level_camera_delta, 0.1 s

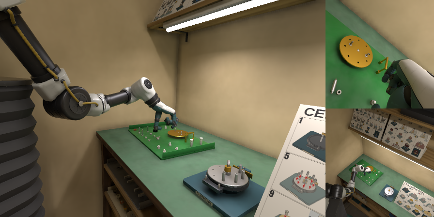R 26 250 795, 9 99 -9, 92 -5 38, 29, tips 16 17 108, 15 78 110, 6 44 74, -10 40 66, -21 39 60. Base. Camera 323, 1 19 98, 100 -4 0

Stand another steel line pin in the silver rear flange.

R490507514508519499486t501511498i501491497m500500499r500500500l500500499 B500500500
